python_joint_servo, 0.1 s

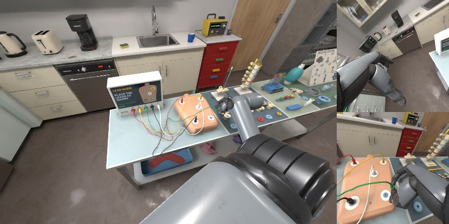R joints -26 22 40 124 37 -74 38, 341 -568 140, 27 29 -92, 59 -80 -8, 0, tips 15 36 107, 25 58 110, 6 45 62, -14 44 55. L joints 88 90 -39 108 95 -97 42, 521 295 598, 0 0 -100, -100 0 0, 96, tips 17 13 122, 29 -106 123, 6 -107 125, -18 -107 121. Torso joints 708. Base. Head -36 47. Camera 114 -46 662, 55 -40 -74, -59 -81 0
right.servo_j([-0.460, 0.379, 0.696, 2.165, 0.654, -1.297, 0.658])
right.gripper.move(0.000)
right.move_thumb(0.015, 0.036, 0.107)
right.move_index(0.025, 0.058, 0.110)
right.move_middle(0.006, 0.045, 0.062)
right.move_ring(-0.014, 0.044, 0.055)
left.servo_j([1.533, 1.571, -0.687, 1.885, 1.655, -1.697, 0.734])
left.gripper.move(0.096)
left.move_thumb(0.017, 0.013, 0.122)
left.move_index(0.029, -0.106, 0.123)
left.move_middle(0.006, -0.107, 0.125)
left.move_ring(-0.018, -0.107, 0.121)
torso.move(0.708)
base.move(0.000, 0.000, 0.000)
head.move(-0.625, 0.828)

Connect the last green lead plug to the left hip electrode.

right.servo_j([-0.446, 0.330, 0.754, 2.128, 0.808, -1.256, 0.620])
right.move_thumb(0.019, 0.045, 0.102)
right.move_index(0.024, 0.047, 0.103)
right.move_middle(0.006, 0.045, 0.063)
right.move_ring(-0.014, 0.043, 0.056)
